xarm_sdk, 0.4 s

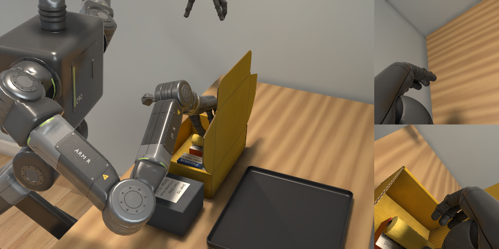R 399 104 96, 30 17 -94, 22 95 24, 41, tips 15 18 125, 21 75 125, 4 74 125, -13 75 122, -28 77 110. L 315 465 302, 0 0 -100, -100 0 0, 96, tips 15 12 123, 21 -106 124, 4 -106 125, -13 -107 122, -28 -104 102. Base. Camera 563 -978 753, -18 84 -51, 98 21 1
right.set_servo_cartesian([399.3, 104.2, 96.0, 165.5, 14.5, 163.4])
right.set_gripper_position(365)
right.move_thumb(15.2, 18.4, 124.7)
right.move_index(20.7, 74.9, 125.5)
right.move_middle(3.9, 74.3, 124.9)
right.move_ring(-12.9, 75.3, 121.7)
right.move_little(-28.0, 77.4, 109.7)
left.set_servo_cartesian([314.9, 464.8, 302.1, -179.8, -0.1, -90.0])
left.set_gripper_position(850)
left.move_thumb(15.0, 12.0, 123.1)
left.move_index(21.1, -105.7, 124.2)
left.move_middle(4.0, -106.2, 125.3)
left.move_ring(-12.6, -106.9, 121.5)
left.move_little(-28.2, -104.4, 102.2)
base.move(0.0, 0.0, 0.0)

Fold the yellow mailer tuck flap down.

right.set_servo_cartesian([399.1, 104.0, 157.1, 165.6, 14.5, 163.5])
right.set_gripper_position(367)
right.move_thumb(15.3, 17.8, 124.7)
right.move_index(20.6, 75.2, 125.5)
right.move_middle(3.9, 74.4, 124.9)
right.move_ring(-12.9, 75.4, 121.7)
right.move_little(-28.0, 77.5, 109.7)
left.set_servo_cartesian([315.0, 464.9, 302.0, -179.7, -0.1, -90.0])
base.move(-0.2, -0.1, 0.0)
